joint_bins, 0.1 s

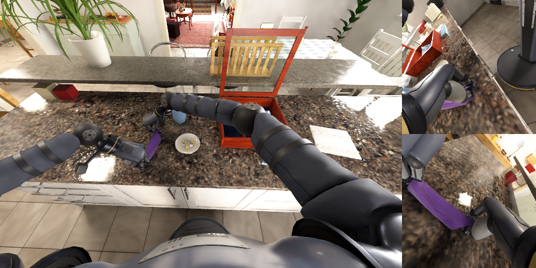R joints 76 -5 -92 52 99 -47 -32, 568 180 18, 0 1 -100, 15 99 1, 0, tips 16 30 124, 24 43 123, 6 42 123, -10 43 56, -22 42 51. L joints 50 67 -66 114 104 -64 -63, 388 214 22, 0 -1 -100, 15 99 -1, 0, tips 13 -34 125, 23 -48 125, 3 -47 126, -10 -43 56, -22 -42 51. Torso joints 752. Base. Head -6 52. Camera 125 -7 546, 62 -6 -78, -10 -100 0

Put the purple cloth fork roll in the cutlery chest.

129 128 128 129 128 127 129 0 128 128 128 128 128 128 128 128 128 128 128 128 128 128 128 129 129 129 129 129 127 129 0 128 128 128 128 128 128 128 128 128 128 128 128 128 128 128 128 128 128 128 128 128
